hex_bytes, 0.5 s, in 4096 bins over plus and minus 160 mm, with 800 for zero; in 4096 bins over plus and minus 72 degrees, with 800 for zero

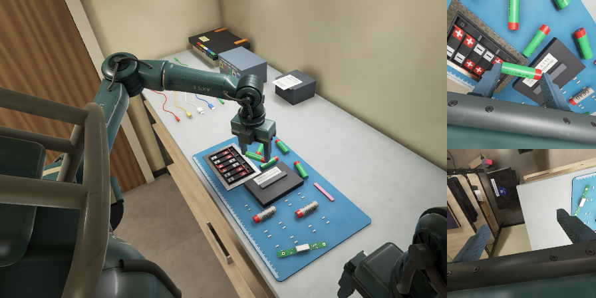R 150 395 84, 0 100 0, -48 0 88, 110. L 35 550 565, 4 100 2, 84 -3 -55, 64. Base. Camera 634, -7 68 73, 99 10 0

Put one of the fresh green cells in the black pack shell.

8008008008008008000008834077F97F28143DC825800800800
